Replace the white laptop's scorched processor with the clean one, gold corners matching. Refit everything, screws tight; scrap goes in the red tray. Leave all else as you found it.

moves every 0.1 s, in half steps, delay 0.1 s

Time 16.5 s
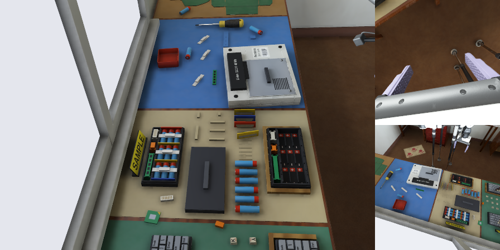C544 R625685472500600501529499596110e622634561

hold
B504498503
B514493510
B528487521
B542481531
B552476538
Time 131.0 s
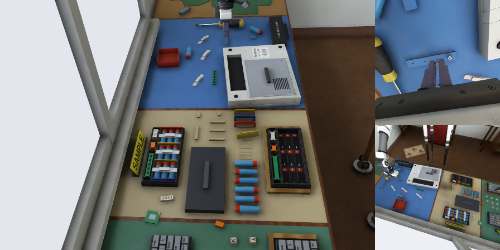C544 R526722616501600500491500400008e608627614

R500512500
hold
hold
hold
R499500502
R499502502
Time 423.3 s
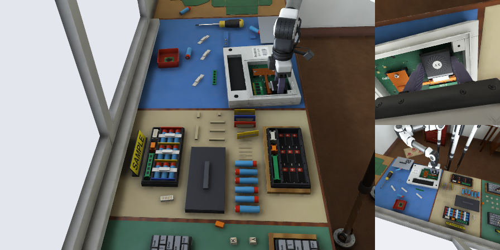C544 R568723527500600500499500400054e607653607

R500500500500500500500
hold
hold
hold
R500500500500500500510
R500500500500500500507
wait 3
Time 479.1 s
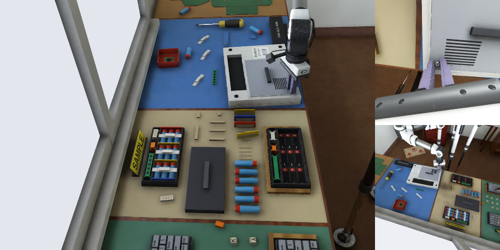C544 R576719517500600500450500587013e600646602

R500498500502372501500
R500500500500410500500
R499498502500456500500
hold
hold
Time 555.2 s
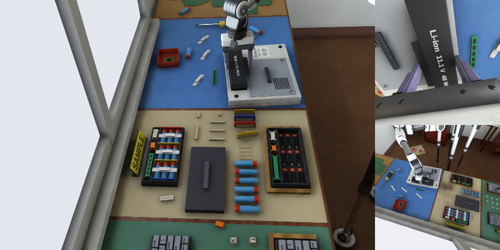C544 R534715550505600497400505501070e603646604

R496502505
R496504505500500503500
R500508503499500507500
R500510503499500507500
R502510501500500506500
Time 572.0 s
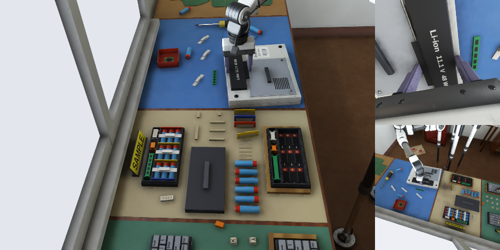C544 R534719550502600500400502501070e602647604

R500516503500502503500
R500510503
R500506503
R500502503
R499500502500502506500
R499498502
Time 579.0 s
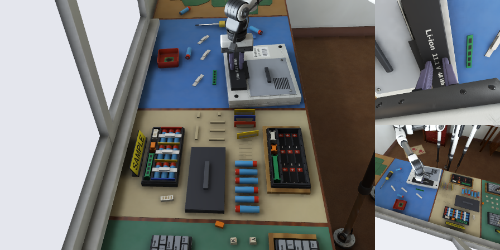C544 R532716551500600500400500501021e602645604

R500510500
R500514500
R500520500500500497500
R502524501
R502530501500500497500
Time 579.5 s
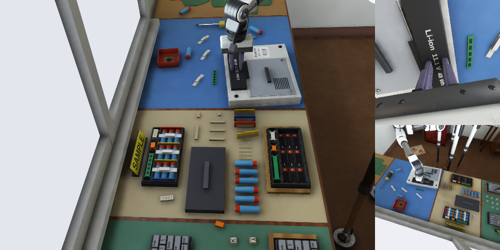C544 R532717550500600500400500501021e602645603

R502536501
R503540500
R503544500500500494500
R503546500
R503550500
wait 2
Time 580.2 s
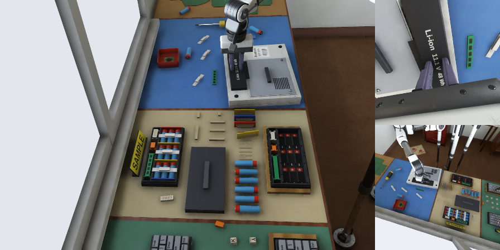C544 R532717550500600500400500501021e602646603

R503542500
R502534501500500497500
R502526501
R502518501
R500512500500500500500
R500506500
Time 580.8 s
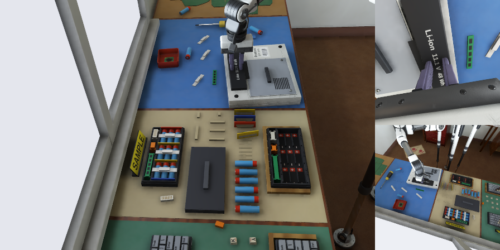C544 R532717550500600500400500501021e602645603

R500502500
R500496500
hold
hold
hold
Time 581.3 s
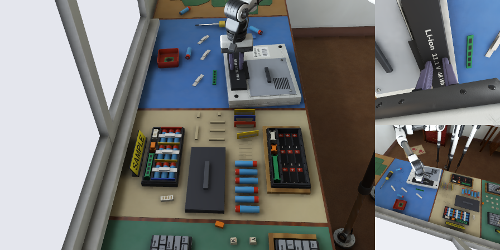C544 R532716550500600500400500501021e602645603

hold
hold
hold
R502502501
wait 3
R504500498500500500540
R507500498500500500540
R510498498500500500540
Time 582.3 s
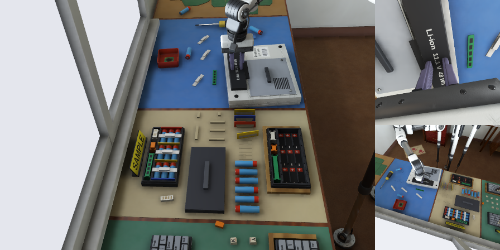C544 R532716550500600500400500501021e603645604

R508498497500500500540
R505500497500500500540
R501500498500500500540
hold
R500500500
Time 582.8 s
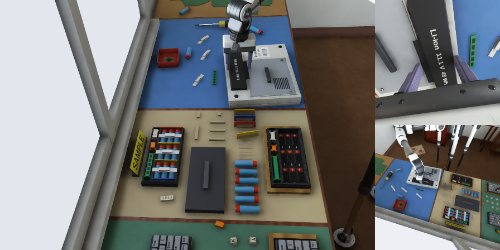C544 R534716550500600500400500501077e603644604

hold
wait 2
R500506500
R500512500
R500516500
R500514500
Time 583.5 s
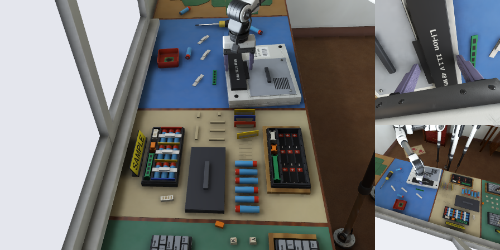C544 R534718550500600500400500501077e603645604

hold
R500504500
hold
hold
R500502500500498500497
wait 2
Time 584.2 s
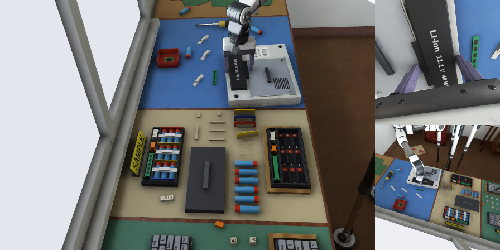C544 R534719550500600500400500501077e603646604

hold
R500502500499500502497
hold
R499502502502500501497
hold
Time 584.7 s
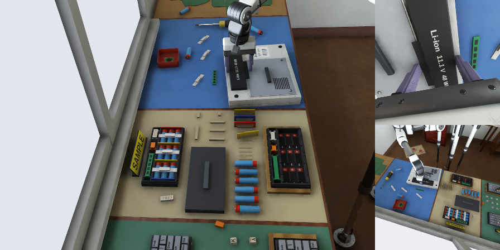C544 R534719550500600500400500501070e603646604

R500502500500500500497
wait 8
R500500500
R500498500
R500496500
hold
hold
R500494500500500503500
R500492500
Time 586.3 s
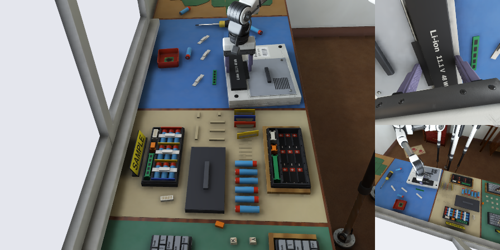C544 R534719550500600500400500501070e603646604

hold
hold
R500498500500500500500
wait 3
R500500500
hold
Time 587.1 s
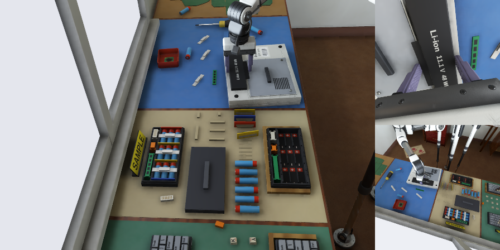C544 R534719550500600500400500501070e603646604

hold
hold
R500500500500500500514
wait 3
R500494500
R500472500
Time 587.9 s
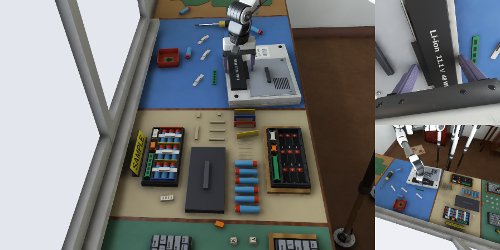C544 R534718550500600500400500501084e603645604

R504444501
R517416499
R530402496
R544394495
R549400495
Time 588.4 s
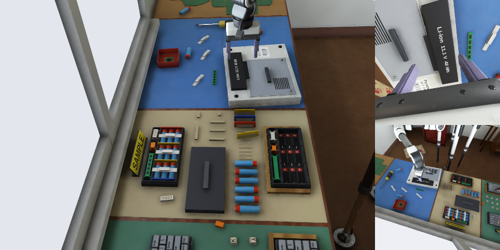C544 R539699549500600500400500501084e608634606

R545416497
R535436496
R518466497
R507488498
hold
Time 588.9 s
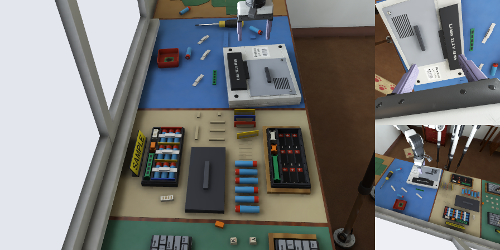C544 R546685548500600500400500501084e614627608

hold
hold
hold
hold
hold
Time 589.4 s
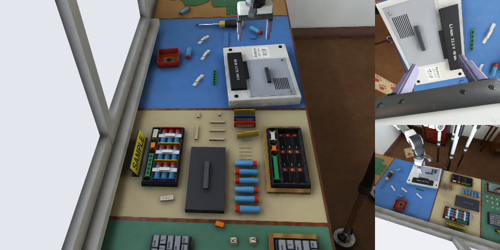C544 R546685548500600500400500501084e613627608

hold
hold
hold
hold
hold
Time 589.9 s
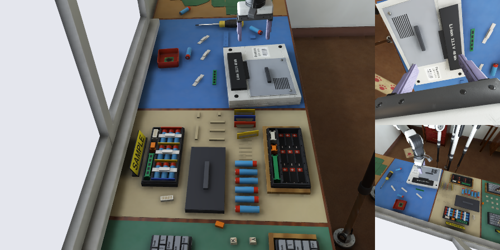C544 R546685548500600500400500501084e613627608

done
